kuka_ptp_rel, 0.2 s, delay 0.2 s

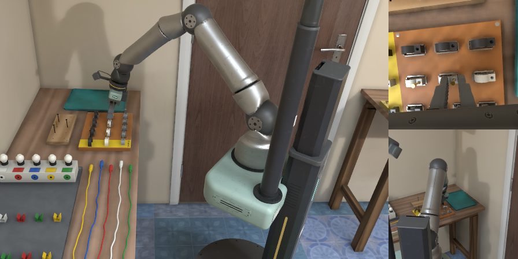R joints 5 43 9 92 9 36 -43, 647 56 60, 17 20 -96, 60 -80 -6, 15. Torso joints 458. Base. Camera -283 1067 866, 40 -75 -53, -85 -52 8

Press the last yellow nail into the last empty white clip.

PTP_REL {A1 -3.80, A2 1.04, A3 -1.95, A4 -4.49, A5 -0.78, A6 2.41, A7 4.97}
GRIP(20.2)
